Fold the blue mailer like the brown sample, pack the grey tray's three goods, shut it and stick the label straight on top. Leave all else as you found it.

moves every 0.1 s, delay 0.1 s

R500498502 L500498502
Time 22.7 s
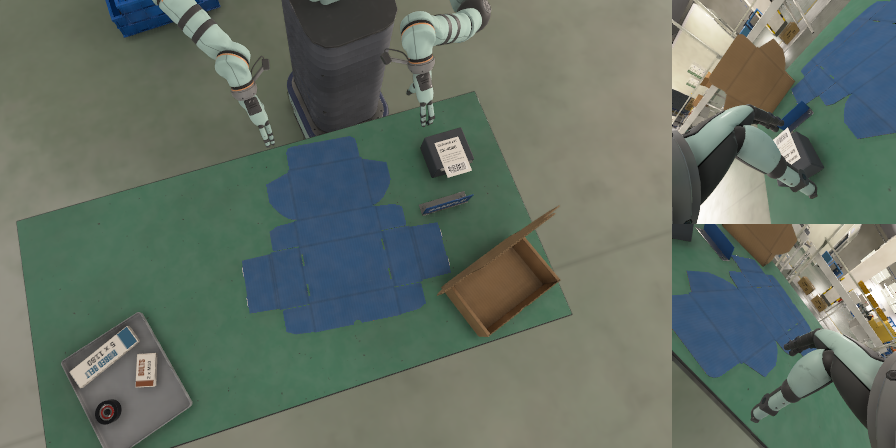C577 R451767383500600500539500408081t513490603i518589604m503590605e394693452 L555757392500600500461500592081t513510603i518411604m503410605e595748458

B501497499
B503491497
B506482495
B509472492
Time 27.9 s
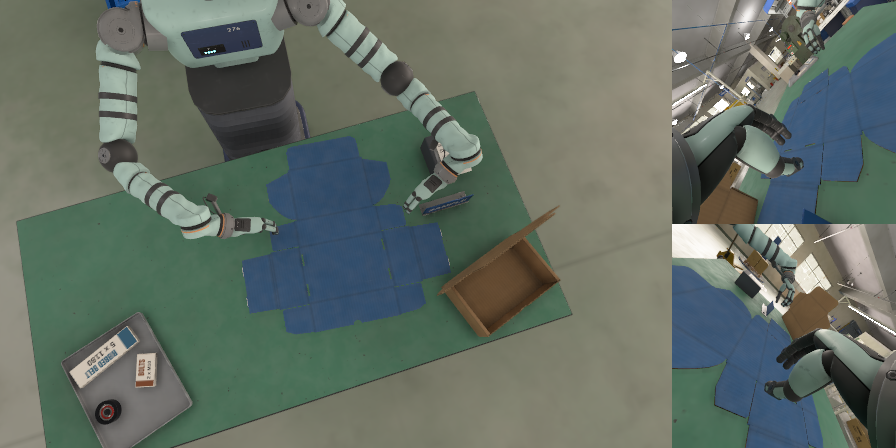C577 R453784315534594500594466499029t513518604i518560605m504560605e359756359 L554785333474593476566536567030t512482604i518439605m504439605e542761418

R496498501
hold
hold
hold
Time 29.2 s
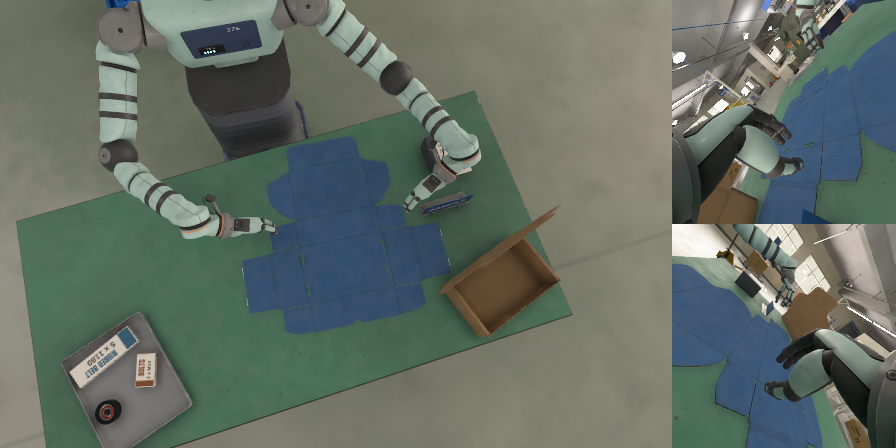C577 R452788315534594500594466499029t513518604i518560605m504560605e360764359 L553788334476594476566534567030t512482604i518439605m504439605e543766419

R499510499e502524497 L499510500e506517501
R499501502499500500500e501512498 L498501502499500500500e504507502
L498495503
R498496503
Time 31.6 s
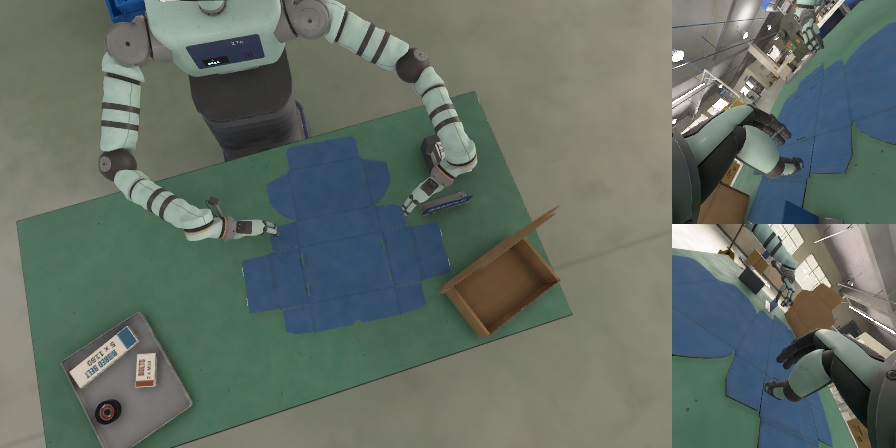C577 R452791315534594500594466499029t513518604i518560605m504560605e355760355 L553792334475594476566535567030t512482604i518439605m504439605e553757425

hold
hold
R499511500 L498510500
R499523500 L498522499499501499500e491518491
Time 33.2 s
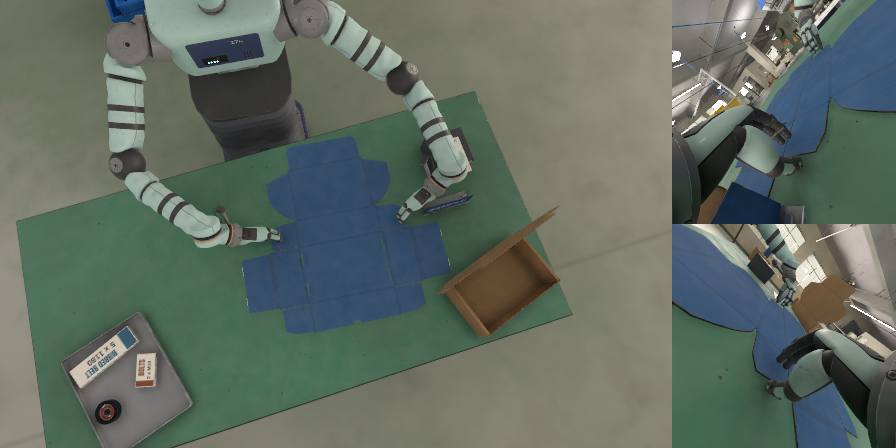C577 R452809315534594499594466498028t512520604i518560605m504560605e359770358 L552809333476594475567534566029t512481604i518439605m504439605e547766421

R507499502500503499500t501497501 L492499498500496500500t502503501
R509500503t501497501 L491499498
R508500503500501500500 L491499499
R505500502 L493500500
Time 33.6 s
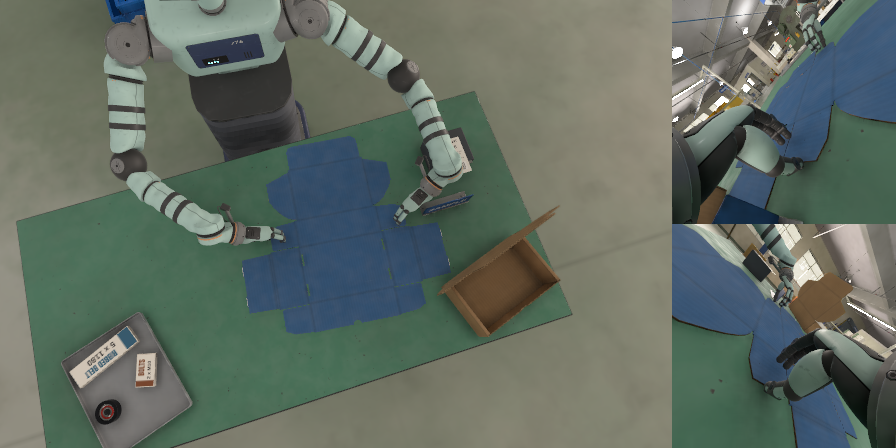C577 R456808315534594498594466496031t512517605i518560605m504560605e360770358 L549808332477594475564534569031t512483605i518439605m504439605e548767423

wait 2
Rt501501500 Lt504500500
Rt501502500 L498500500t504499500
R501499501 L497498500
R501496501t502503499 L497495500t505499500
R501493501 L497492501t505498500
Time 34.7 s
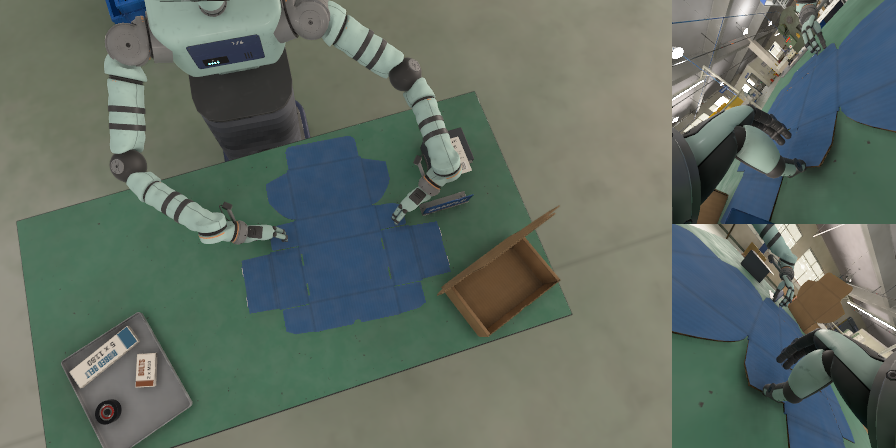C577 R457806315534594498594466496034t513514604i518560605m504560605e360768357 L548806331477594475564534568034t513486605i518439605m504439605e549766425

Rt501508500 Lt502493499
R498498501 L497498501t502493499
R490498500t502509499 L488497500t502492499
R481498500e487499502 L479497499t503492499
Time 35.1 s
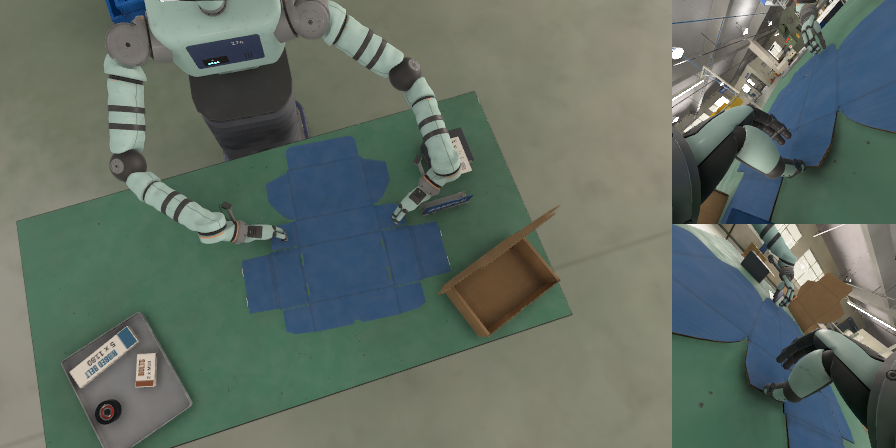C577 R456806315534594498594466496032t512516605i518560605m504560605e359769357 L547806332477594475564534568033t512485605i518439605m504439605e549766425

R477498500e483499502 L474498499t503491499
R476498499t502508499e484500503 L473498499t504491499
R476499500 L473499500t504491499
R477499502t502509499 L473499501500501501500t505490499
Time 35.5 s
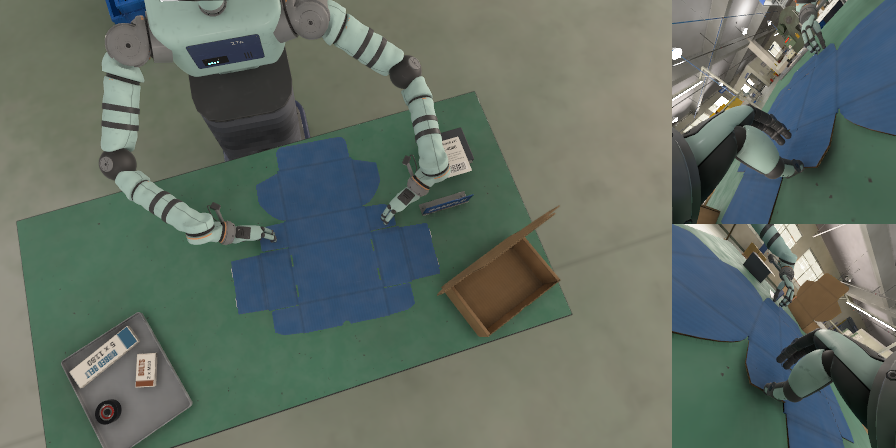C577 R446806314534594497594466496031t512516605i518560605m504560605e350768359 L537806331478594475565534568032t511484605i518439605m504439605e550767428

R477499504 L473499503500502501500
R476498506t503510498 L473498505500503501500t506490498
R477498509 L473498508500504501500t506490498
R478498510t503511498 L473499511500505501500t506490498
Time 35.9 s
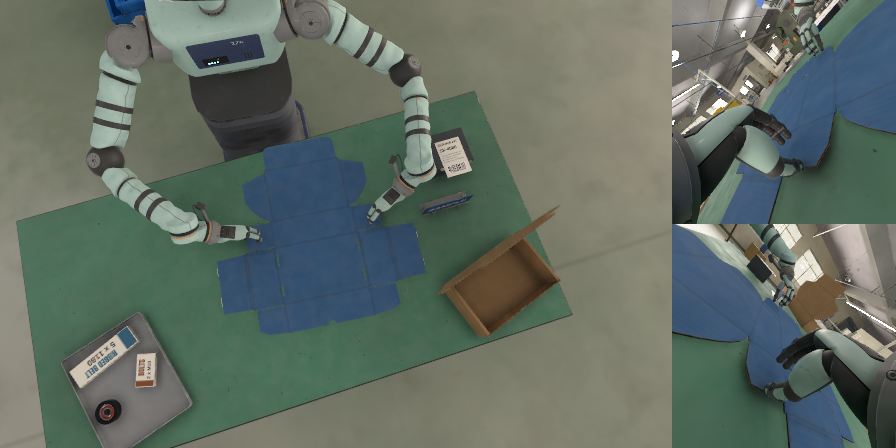C577 R435806316534594497594466496032t512516605i518560605m504560605e341768362 L527806332477594476567534566031t511483605i518439605m504439605e550768430

R478499512 L474499512500505501500t507490498e501500504
R479499513t504511498 L475499513500505501500t507489498
R479499514t504512498 L475498514500506501500
R479498514 L475499514500506501500
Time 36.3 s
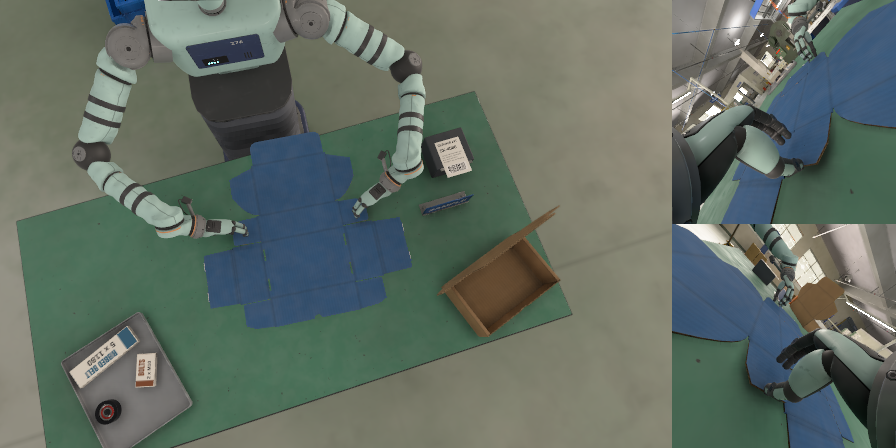C577 R426806320534594497594466496032t512516605i518560605m504560605e331768367 L517806337475594477572534561031t512483604i518439605m504439605e551768433

R480498514 L475499514500506501500
R480499514t504512498 L475499515500506501500t506488498
R480499514t504513497 L475499515500506501500
R480499514 L475499514500506501500
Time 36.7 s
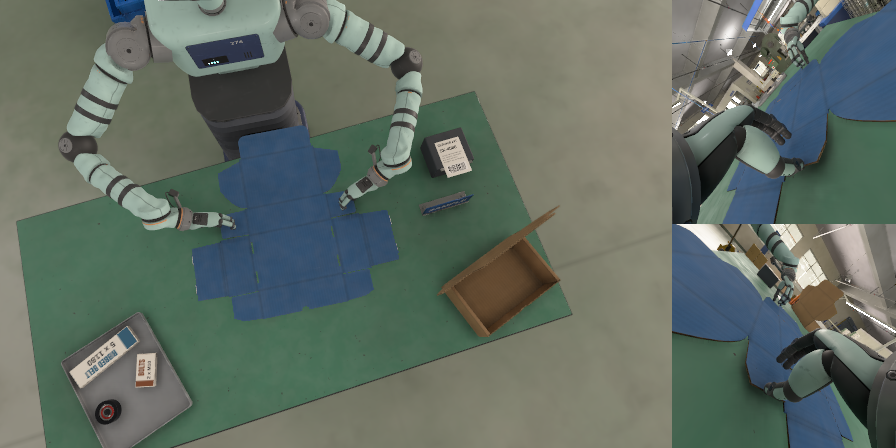C577 R416806326534594497594466496031t512517605i518560605m504560605e323767373 L507806344473594480577534554031t513483604i518439605m504439605e551769435

R480498514 L475499514500506501500
R480498514 L475499514500506501500
R480499515501499499500t504513498 L475499514500506501500t505487498
R480499515 L475499514500506501500t505486498
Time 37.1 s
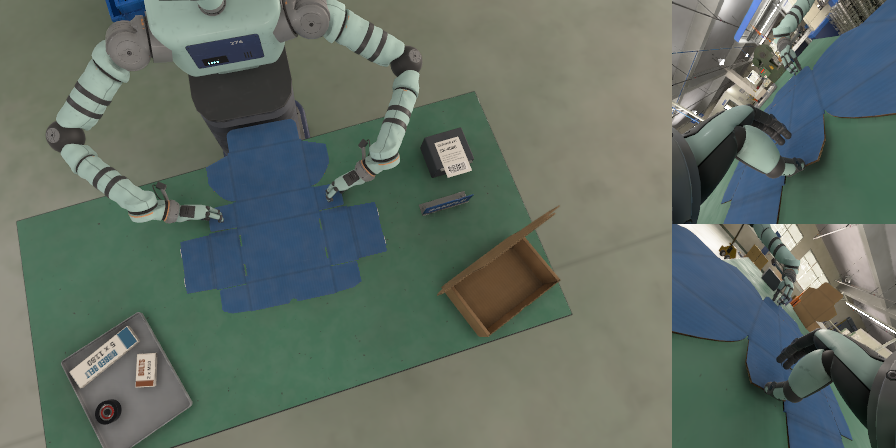C577 R407806331534594497594466496030t512517604i518560605m504560605e315765379 L498806349471594482581534547032t513484605i518439605m504439605e551769436

R480499514e485493513 L475498514500506501500
R482499512 L477498513500505501500t505485497
R490497508t505513497 L485498508500503501500t504485497
R498496504 L493497503
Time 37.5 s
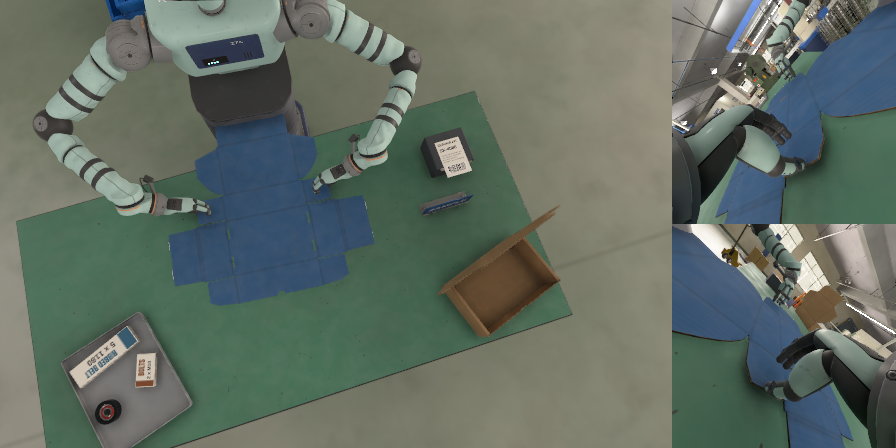C577 R399806336534594498594466496030t512518605i518560605m504560605e310762384 L490806354470594484585534541032t514484605i518439605m504439605e551770436

hold
Lt503485496
Lt503484496
Rt504513497
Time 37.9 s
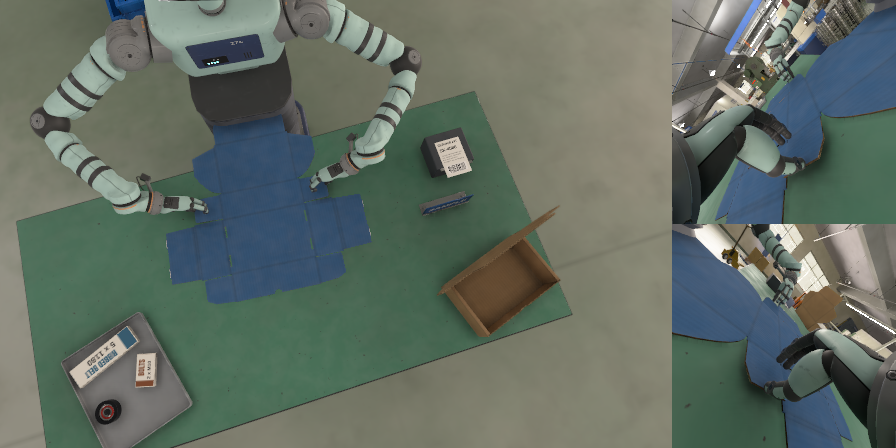C577 R398805336534594498594466496030t513517605i518560605m504560605e309761384 L489805355470594485585534540031t514483605i518439605m504439605e551770436

R502498502 L497498501t502484496
R503493503 L495493502
R504486503t504514497 L494486503
R506483503500499499500 L492484502
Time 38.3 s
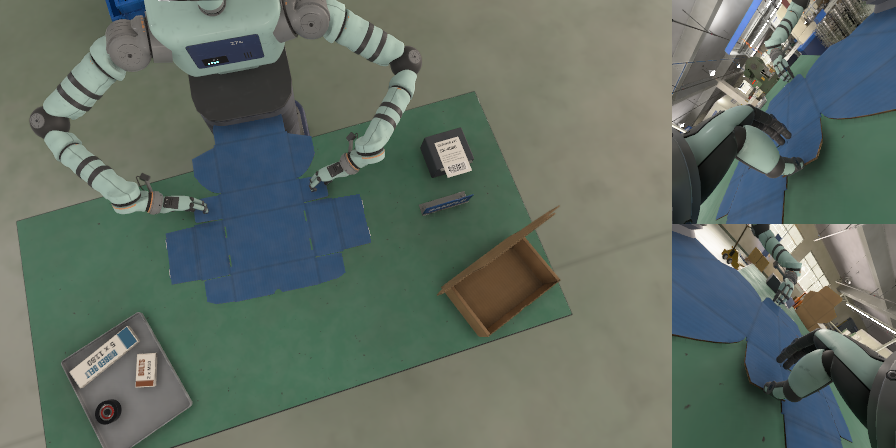C577 R398804336534594498594466496031t513517605i518560605m504560605e308760384 L488804355470594485585534540030t512482604i518439605m504439605e552768436

R508483503 L491484501
R510485504t503514497 L489485499
R511486504 L488486498t505487497
R513488504 L487488498t505488498
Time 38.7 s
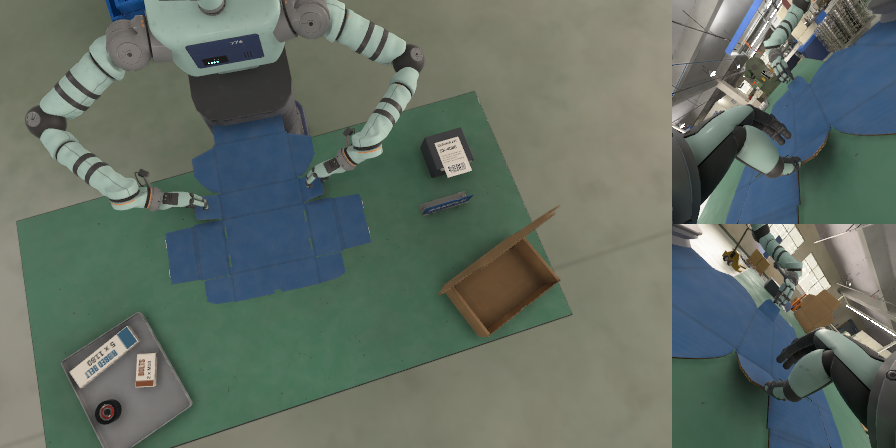C577 R401797337534594498594466497029t513519604i518560605m504560605e309756382 L485797355470594484585534540028t512480604i518439605m504439605e552765433

R514489504 L486489498
R514491504 L486492498t505492499
R513493503t503508499 L487494498t505496499
R509496503t502503500 L492497499t504501501
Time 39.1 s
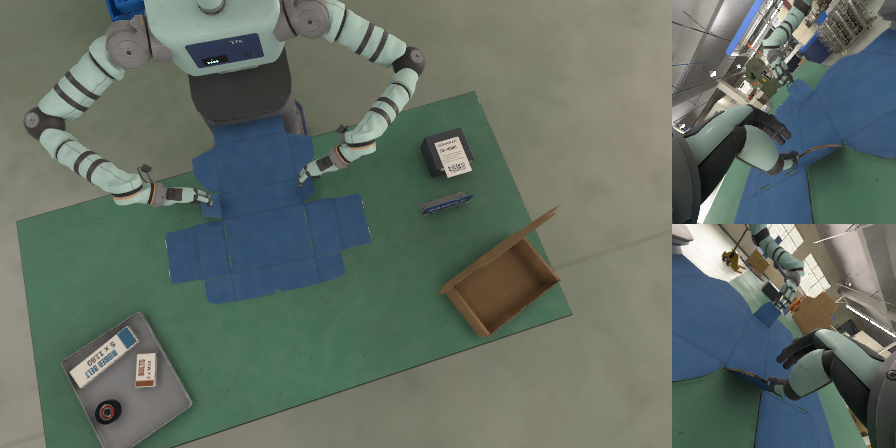C577 R405792338534594498594466497022t514526602i518560605m504560605e310755380 L481792354470594484585534540019t513471602i518439605m504439605e552764430

R502499502t501498501 L497499501t503504502
R494503500t499495502 L505503503t502507502
R488508499t499493502 L511508504t502508502
R486512498t499491502 L513512505t501509502
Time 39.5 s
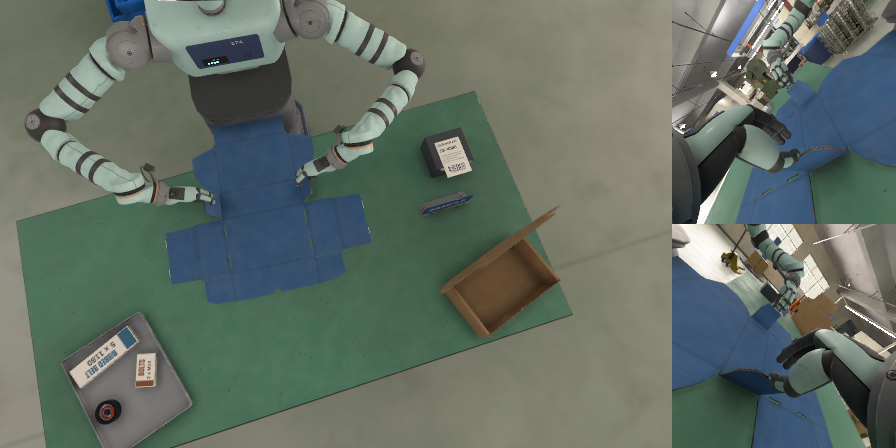C577 R405792338534594498594466497020t515527603i518560605m504560605e310756381 L481792354469594485585534540022t516474603i518439605m504439605e552764431

R486510498t498492501 L514511504t497506501
R485504498 L516504504
R484499497 L517499504t497502500
R484504495500498500500 L517504502500501500500
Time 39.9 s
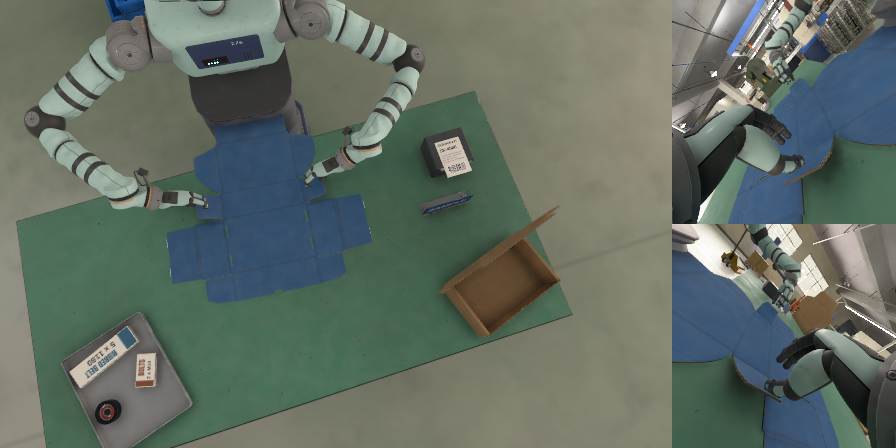C577 R399796337535594499594465497029t513519604i518560605m504560605e307756384 L487796356469594484585534540029t514481605i518439605m504439605e553764436

R484512492500497500500 L517512498500503500500
R490510493 L512510498
R497503497
R500499501
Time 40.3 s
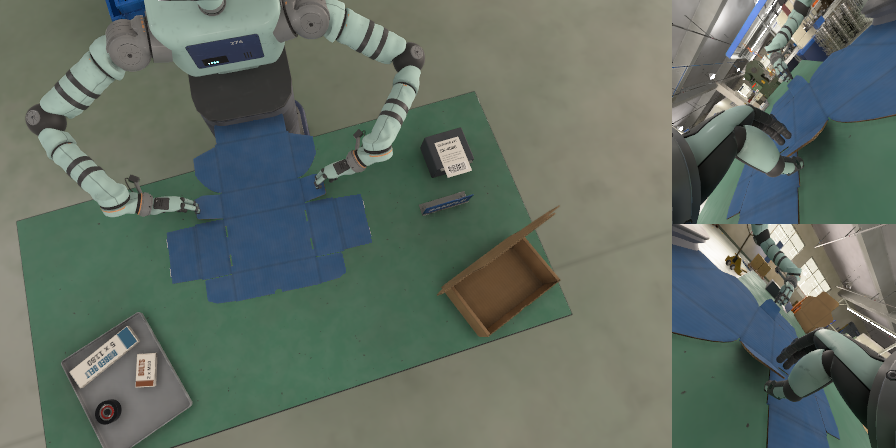C577 R394800334535594500594465500029t513518604i518560605m504560605e308759385 L493800355468594485586535538030t513482605i518439605m504439605e553766436

hold
hold
R500499501500499500500
R500505501 L500505500
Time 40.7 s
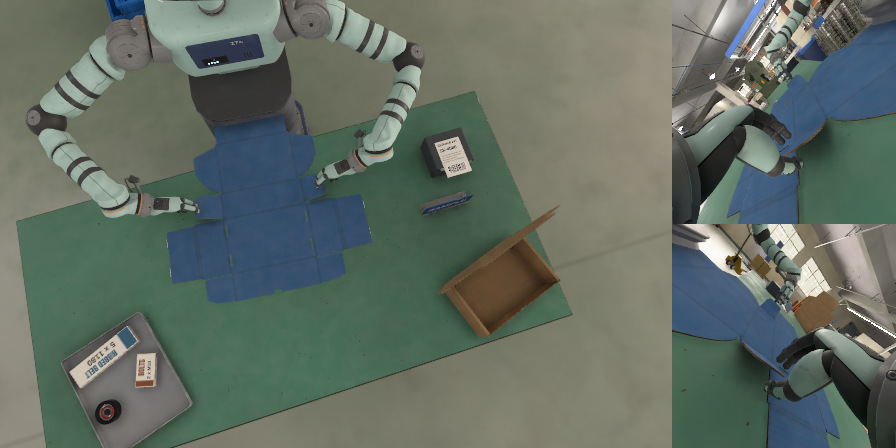C577 R394799334535594499594465500029t513518604i518560605m504560605e308759385 L493799355469594485586535538030t513482605i518439605m504439605e553766436

R501516502500500500500 L501517500500501500500
R502522503500501500500e504510500 L501522500
R503517503e504508499 L498517500
R506508502 L495509500
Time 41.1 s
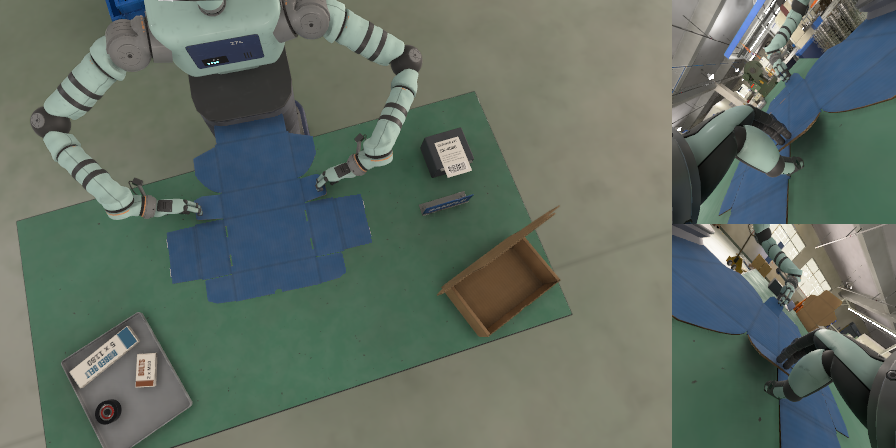C577 R394806334535594500594465500029t513518604i518560605m504560605e309762385 L493806355468594486586535537030t513482605i518439605m504439605e551770436

R511502503 L490503499500500499500
R515498504 L485498498
R518497505 L481496498
R519493505 L481493497
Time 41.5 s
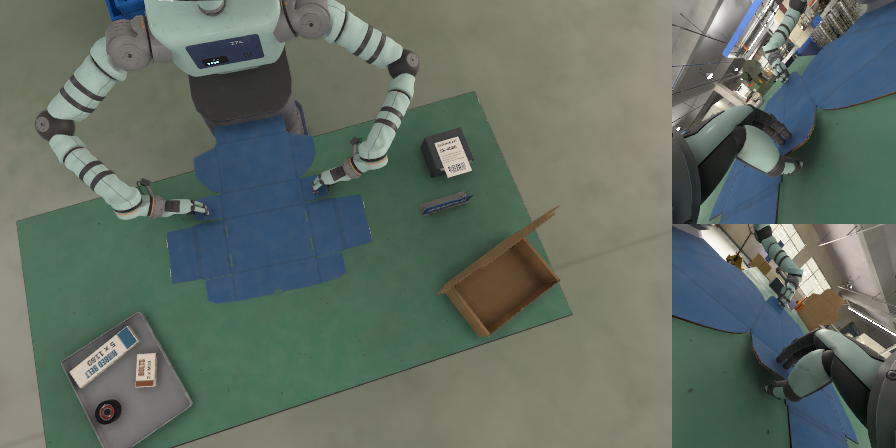C577 R399808335535594500594465500029t513518604i518560605m504560605e311764383 L489808354469594486586534537030t513482605i518439605m504439605e550772434

R516487505 L483487497
R515482505 L484482498
R515480504 L485480498e500490488
R517481504 L483481498
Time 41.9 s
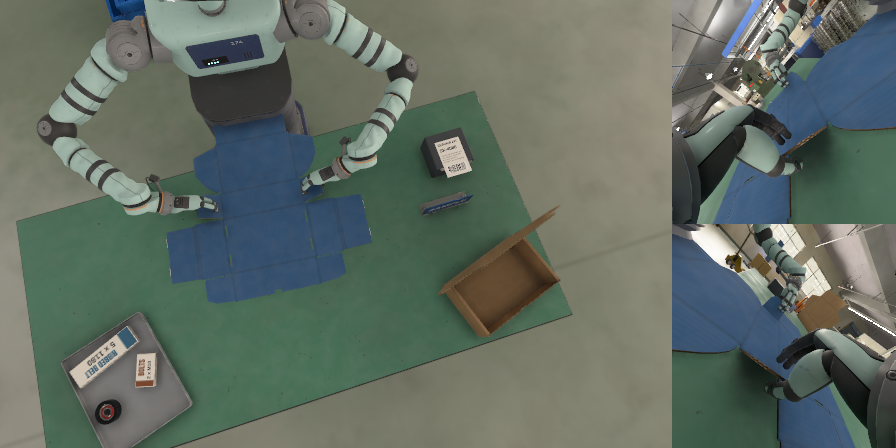C577 R407803337535594500594465500030t513518604i518560605m504560605e313762379 L481803352469594486586534537030t513482605i518439605m504439605e549770429

R520483505 L480483497
R523487506 L476488496
R525493506t500501500 L474493495
R526499507 L474499496t500498499
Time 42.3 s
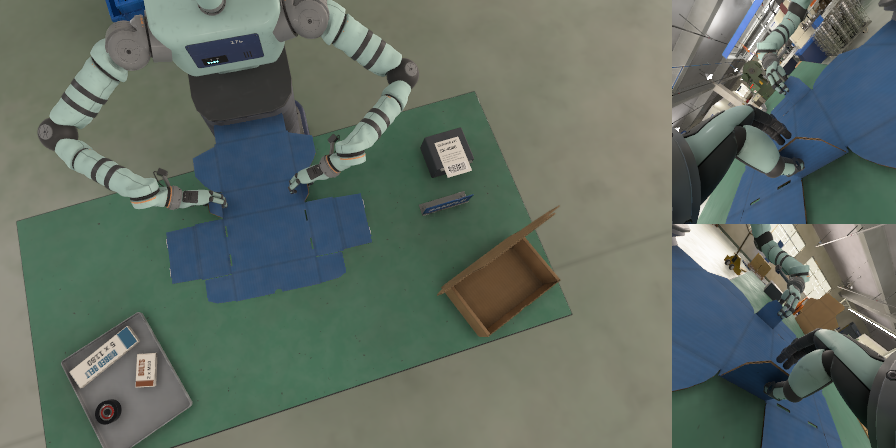C577 R415797339535594500594465500031t513517605i518560605m504560605e317760375 L473797351469594486586534537032t512483605i518439605m504439605e548768424

R525505507t500502500 L476504496
R521509506t500503500 L478508497t501497499
R517511505 L482512498
R514513504t501504500 L486514499t501496500
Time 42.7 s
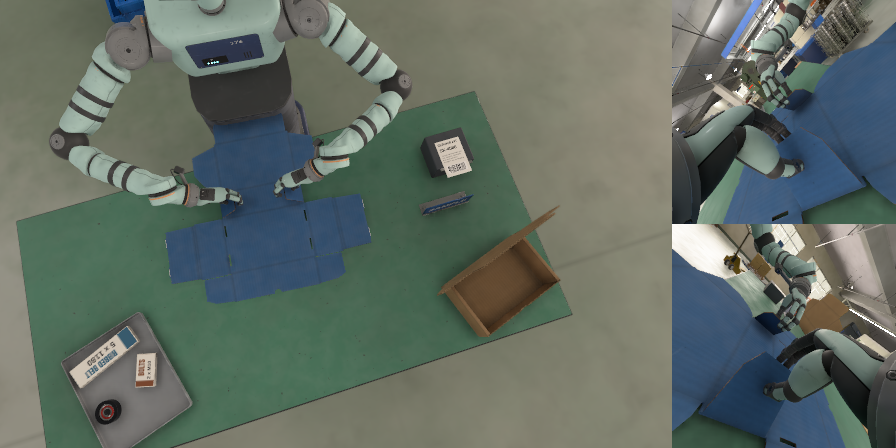C577 R426799341535594500594465500032t512516605i518560605m504560605e323763371 L463799349469594486586534537032t512484604i518439605m504439605e543771417

R511517503 L489517499
R508516503t501503499 L492515499
R504508502 L495509500
R501505501 L498505501
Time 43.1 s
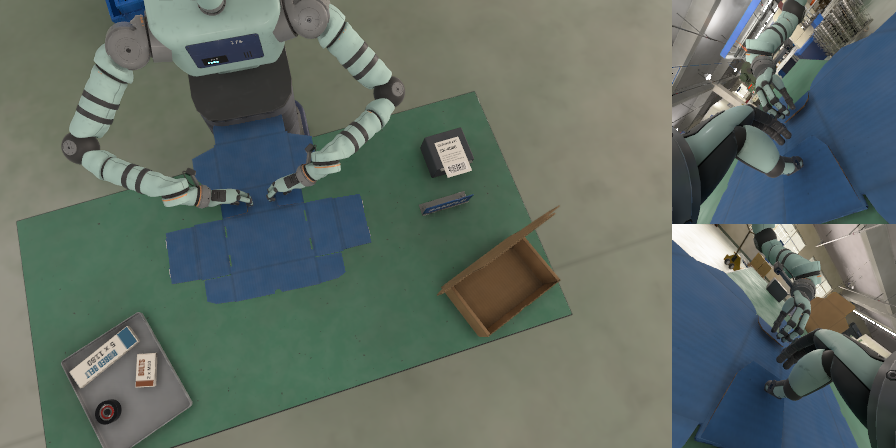C577 R431806342535594500594465500028t513520604i518560605m504560605e328768370 L457806348469594486586534537029t513481604i518439605m504439605e539776416

R501506500t501500500 L499506500
R501506500 L499506499
R501506500500500500500t502499501 Lt502501501
Lt502501501
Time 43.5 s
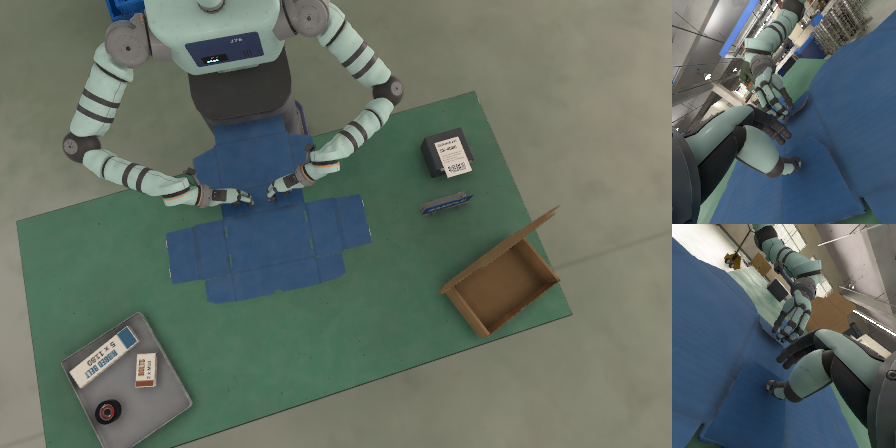C577 R431806342534594499594466500028t512520603i518560605m504560605e328768370 L457806348470594486587533537028t512480604i518439605m504439605e539776416

Lt502502501
Rt502497502
R500501500 L500501500t502502501
R496492499t502496502 L504492501t503503501
R491482499t502495501 L509482502
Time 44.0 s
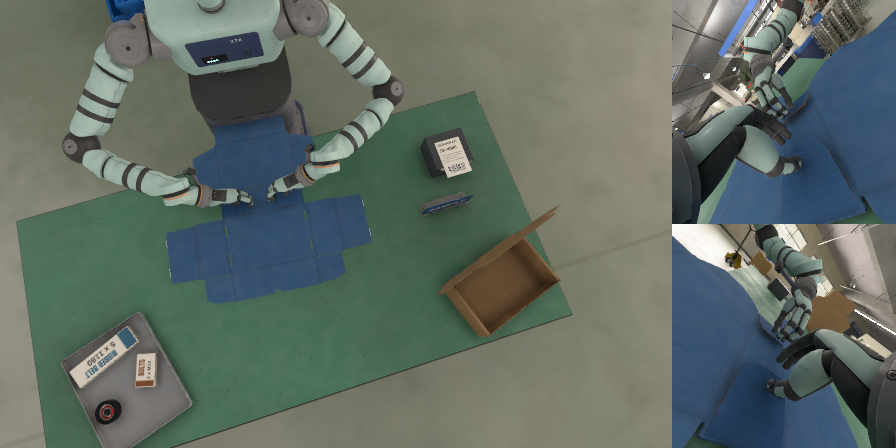C577 R430806342534594499594466500027t512521604i518560605m504560605e328768370 L458806348470594486587533537028t512480604i518439605m504439605e539776415

R487475500 L512475504t501503501
R484473500t500498500 L514473507
R480475498 L519474507t499501500
R477476496t499501499 L523476506t499499499
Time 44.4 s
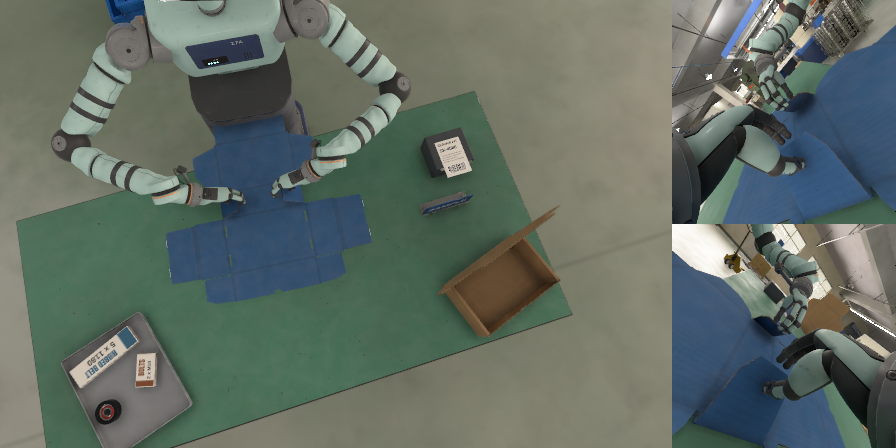C577 R424796340534594499594466500032t514516605i518560605m504560605e321760371 L464796349469594486586534537032t514484605i518439605m504439605e545768418

R475476495t499502499 L525477505t498498499
R474476495 L526476505
R474474496 L526474506
R479478497 L520478506
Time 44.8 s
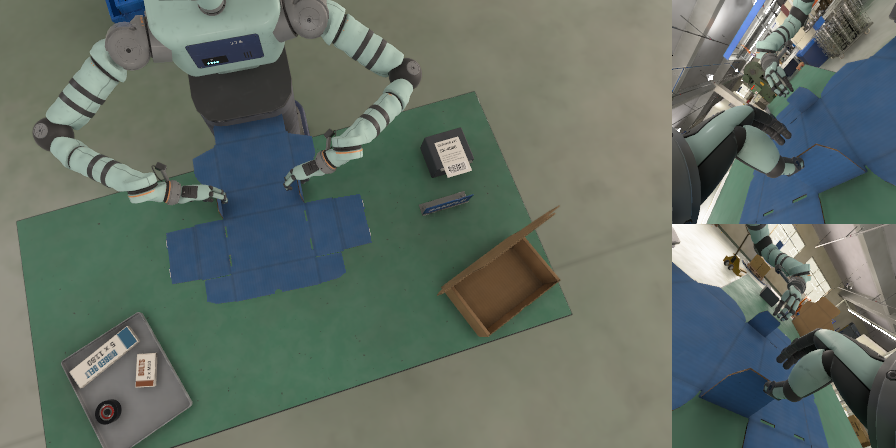C577 R414787338535594499594465500030t513518604i518560605m504560605e315755374 L473787351469594486586534537030t513482604i518439605m504439605e550762423

R489489499 L510488504
R497497500
hold
hold
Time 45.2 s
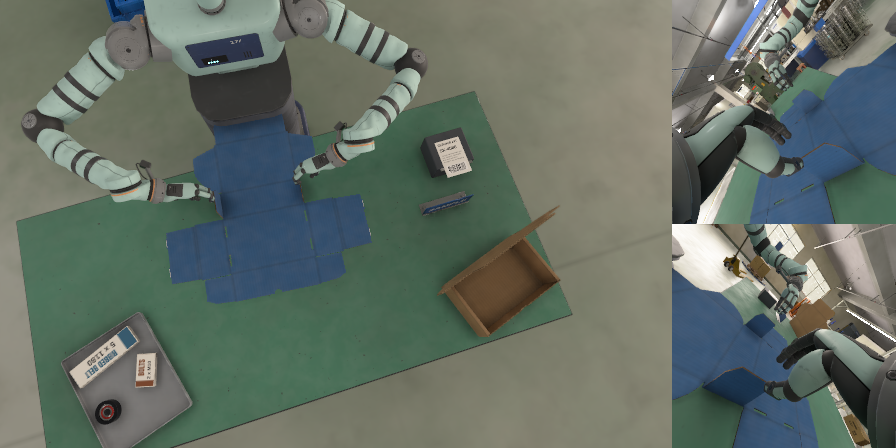C577 R409782337535594499594465500030t513518604i518560605m504560605e312751377 L479782352469594486586534537030t513482604i518439605m504439605e552758426

hold
hold
R501499502 L500499502
hold
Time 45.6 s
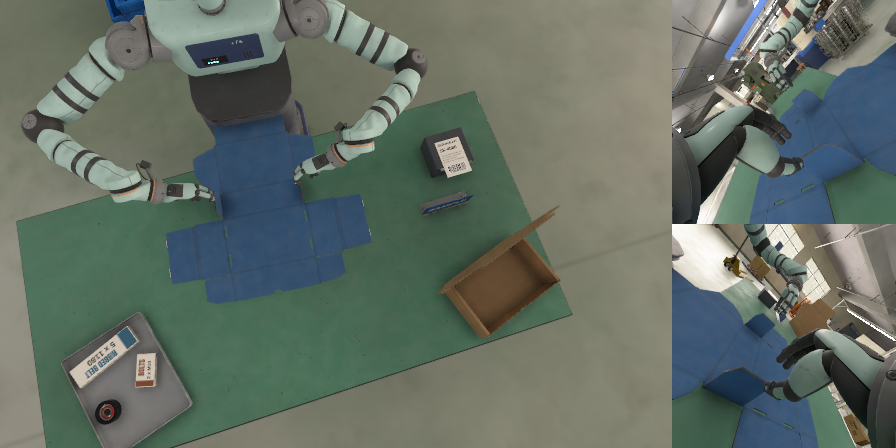C577 R409782337534594499594466500030t513518604i518560605m504560605e312751377 L479782352469594486586534537030t512482604i518439605m504439605e552758426

hold
hold
R502500503496498504500 L509502485501493498500
R504502504491496507500 L518506469502485496500
R505504504489496509500e505492492 L522508463502482496500
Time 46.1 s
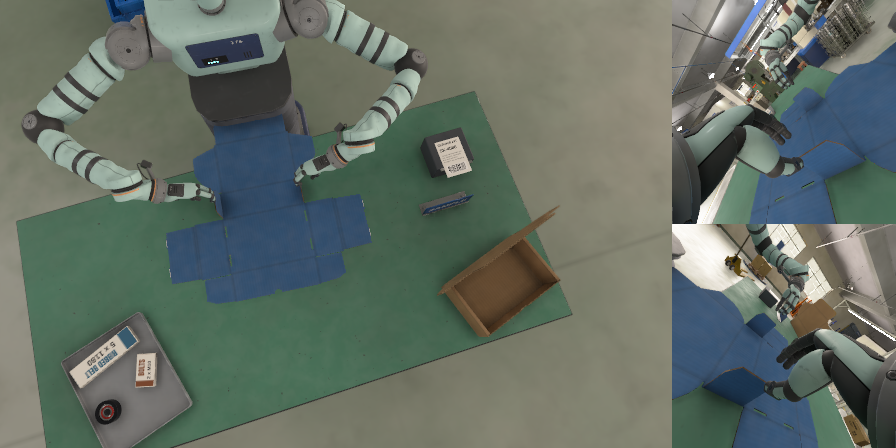C577 R410782338531595496595469503030t513518604i518560605m504560605e313750375 L482783348472595485584532544030t512482604i518439605m504439605e552757423

R505504504490496509500e506492491 L522507463501482496500
R505503504490495509500 L522507463501482495500
R505503504490495509500 L521507462502482495500
R504505504490496508500 L517507462502482495500
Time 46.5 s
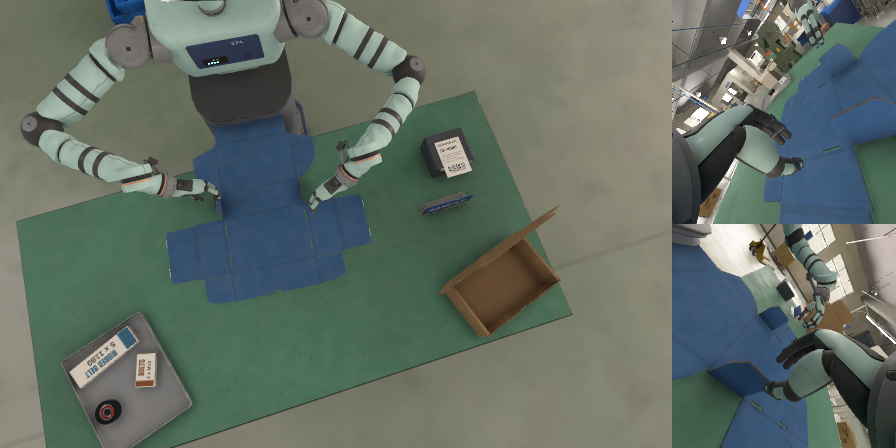C577 R412785339518597482598484514030t513518604i518560605m504560605e316747372 L492787331482597482571525566030t512482604i518439605m504439605e549757416

R504508504492497506500 L511508462502482495500
R502512503496498503500 L498508460502481496500
R500516501 L486509458502481497500
R499519501 L480509457501482498500
